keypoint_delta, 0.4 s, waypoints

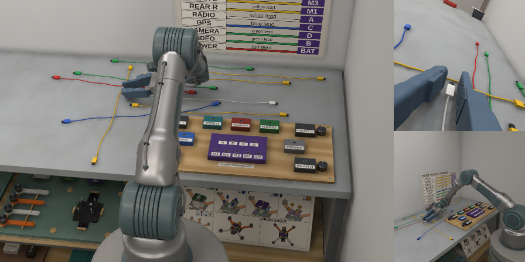R -258 1155 1577, -92 36 16, 13 -11 99, 20. Base. Camera 1964, -2 65 76, 100 3 0

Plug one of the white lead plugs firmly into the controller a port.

R500514499501501500501501500 B500500500
